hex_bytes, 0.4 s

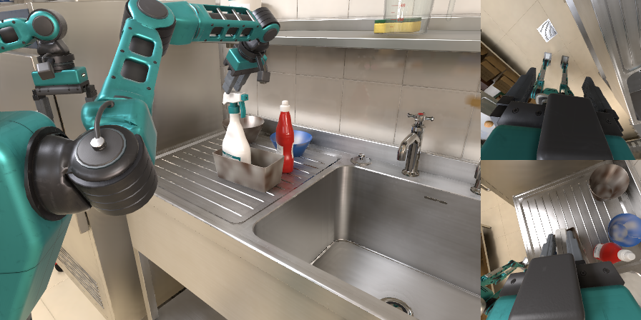R -31 192 948, -40 77 50, 78 0 62, 24. L -388 218 734, 0 100 0, 100 0 4, 94. Camera 755, -2 40 92, 100 4 0

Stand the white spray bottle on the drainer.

8008008008008008008E3800800800800800800000
